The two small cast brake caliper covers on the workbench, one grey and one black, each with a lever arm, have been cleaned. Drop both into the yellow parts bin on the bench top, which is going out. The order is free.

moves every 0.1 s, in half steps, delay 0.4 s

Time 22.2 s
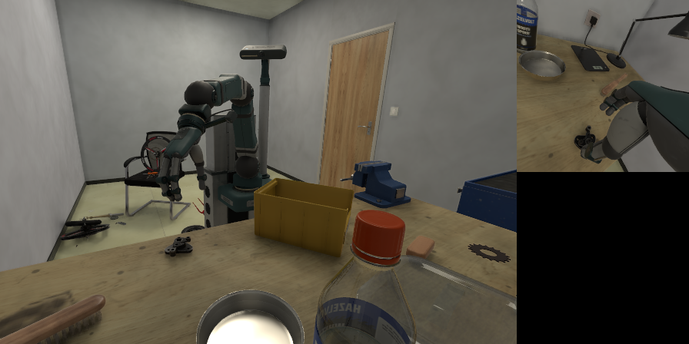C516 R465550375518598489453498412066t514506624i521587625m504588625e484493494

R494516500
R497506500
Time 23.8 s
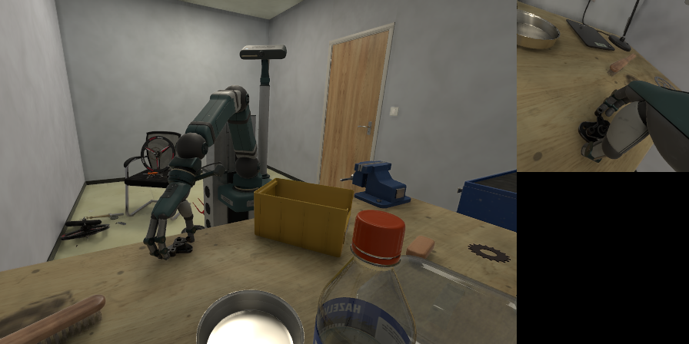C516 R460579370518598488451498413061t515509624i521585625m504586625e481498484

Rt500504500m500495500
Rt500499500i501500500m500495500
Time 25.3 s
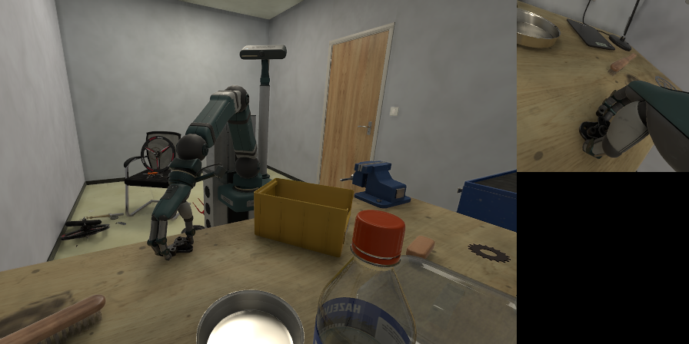C516 R460580370518598488451498413049t515514624i521581625m504573625e481498483

R500498500
R501488501500498500500
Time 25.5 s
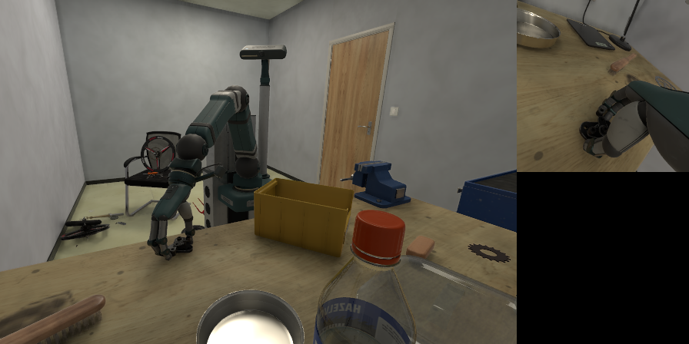C516 R460580370518598488451498413047t515514624i521581626m504573625e481498483

R504472502
R506446500500496503500
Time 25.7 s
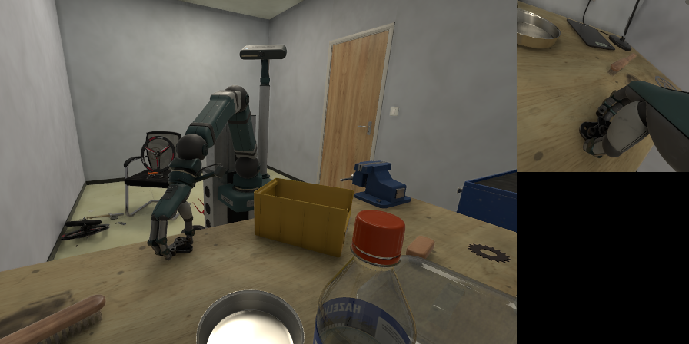C516 R460580370518598488451498413047t515514625i521580625m504572625e481498483

R507420502t502512498i500492499m500495499
R512404505501496501500
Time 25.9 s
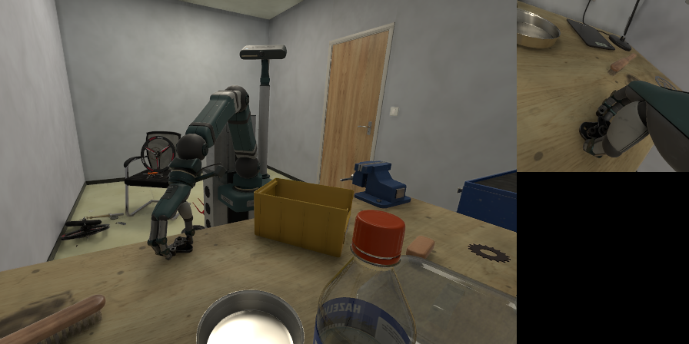C516 R460580370518598488451499413047t515514625i521580625m504572625e481498483

R518396505503494503500
R528400507503490503500
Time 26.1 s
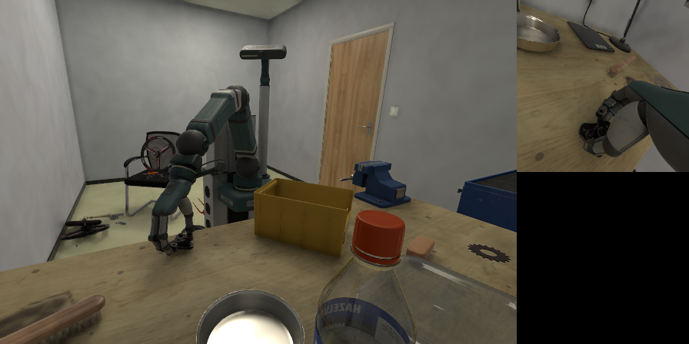C516 R460576370518598488451498413046t515515625i521580625m504572625e481498484

R542408511503488503500
R563426516501484504500
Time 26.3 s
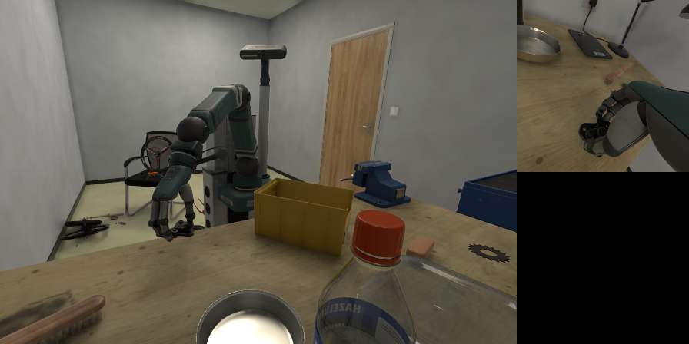C516 R461567371517598489453498412045t515515624i521579625m504571625e482496487

R581448521501480504500
R596468527503478503500
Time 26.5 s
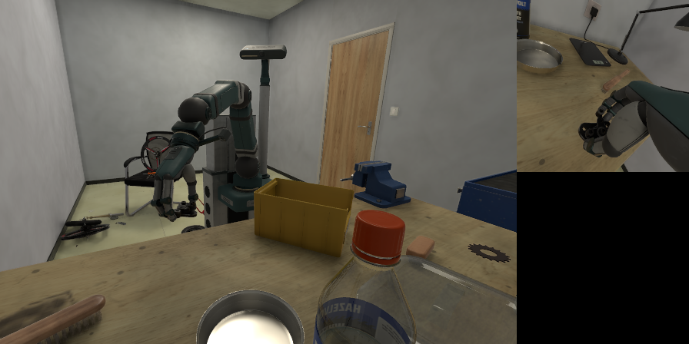C516 R463555371516598490455498411045t516515624i521579625m504571625e483495489

R605482527503476503500
R608490527501474504500
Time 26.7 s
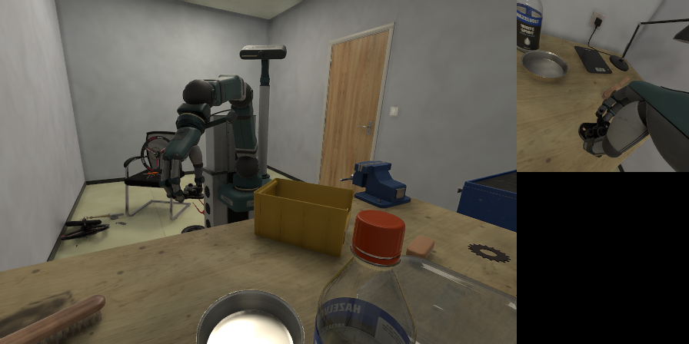C516 R468546373515598491460498408045t516515624i521579625m504571625e485494492

R609494529501474504500
R607496530503474503500
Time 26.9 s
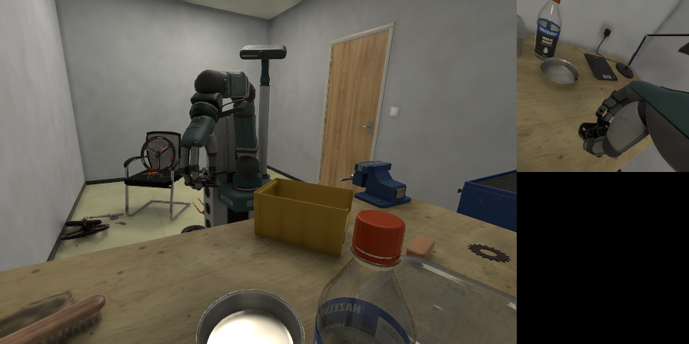C516 R477541375514599493467498406045t516515624i521579625m504571625e487492495

R607498530503474503500
R609502529501472504500
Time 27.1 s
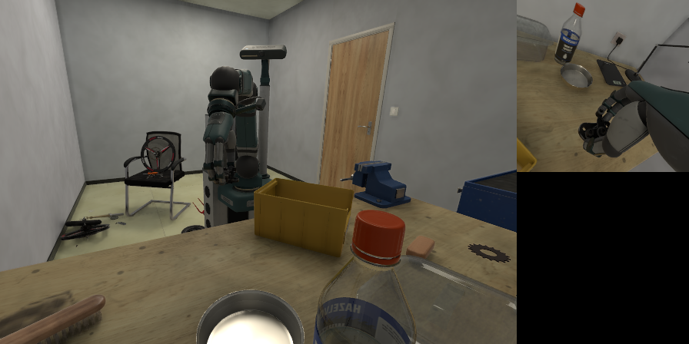C516 R488540379513599495476498403045t516515624i521579625m504571625e489491498

R610502530500472506500
R609506531500470506500t500512499
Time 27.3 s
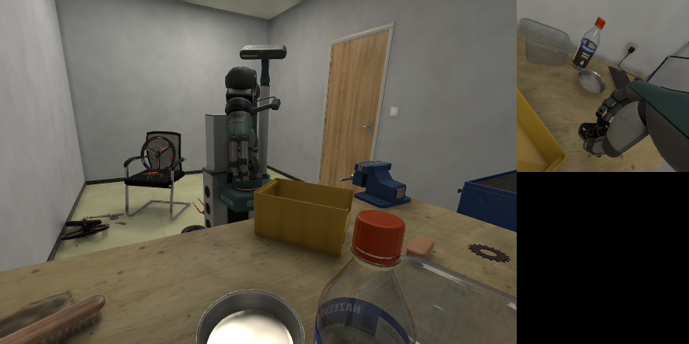C516 R499539382512599497486498401045t516515624i521579625m504571625e491490501

R605510530500470506500
R589520525500474506500
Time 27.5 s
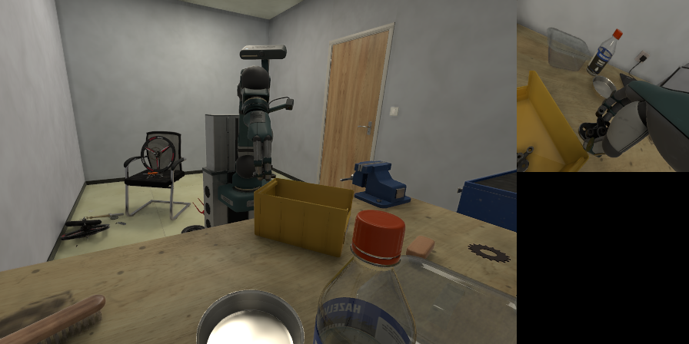C516 R510539385511599498496499400045t516515624i521579625m504571625e493489503

R568528519498478504500
R545528514498486504500
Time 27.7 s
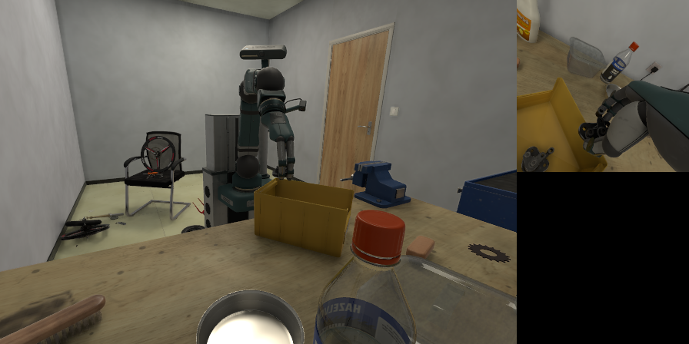C516 R521540388509600499507499400045t516515624i521579625m504571625e495489504

R526520509499492501500
R513512502
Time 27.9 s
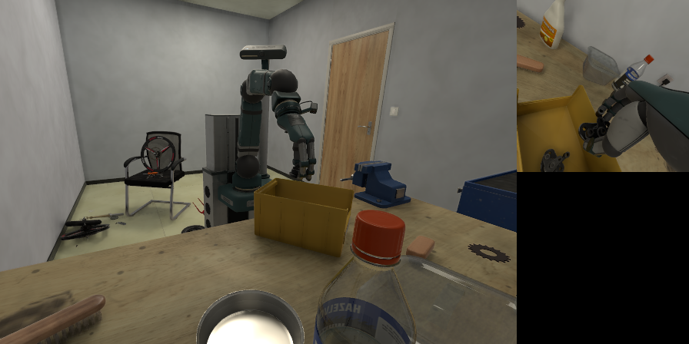C516 R532541391506600500518499402045t516515624i521579625m504571625e496489505

hold
R501500501
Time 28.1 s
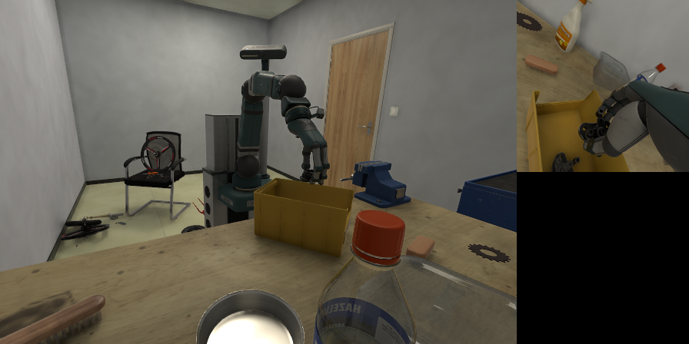C516 R538544393504600499525498403045t516515624i521579625m504571625e498489505

hold
R501500501
